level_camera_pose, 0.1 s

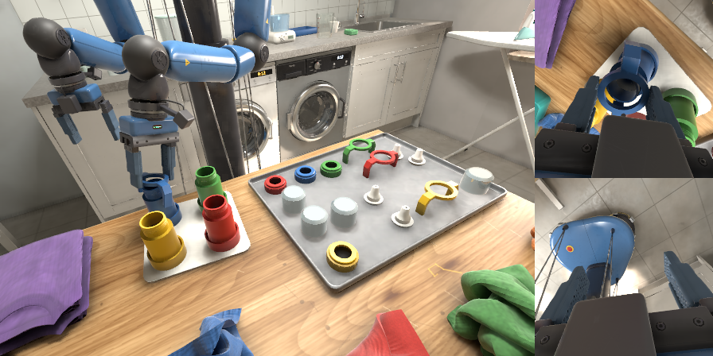R -458 277 610, 0 100 0, -100 0 -7, 94. L -257 299 441, -16 95 -26, 59 31 75, 59. Base. Camera 423, -4 58 81, 100 7 0
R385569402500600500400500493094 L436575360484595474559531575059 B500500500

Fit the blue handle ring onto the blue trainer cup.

L435576360484595474559531575049
